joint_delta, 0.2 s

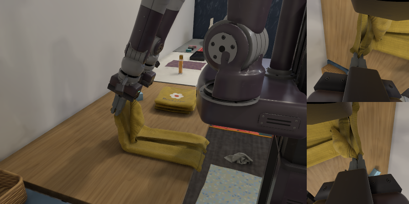R joints -24 -3 75 82 -55 10 -12, 420 -65 157, 37 0 -93, 93 0 37, 6. L joints -23 -7 80 80 -56 10 -14, 419 73 157, 38 0 -92, -92 1 -38, 5. Torso joints 795. Base. Camera 49 708 504, 32 -86 -40, -94 -35 0

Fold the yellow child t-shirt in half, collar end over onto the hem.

R484406578501458510555498 L484405573508455509557495 B500500500
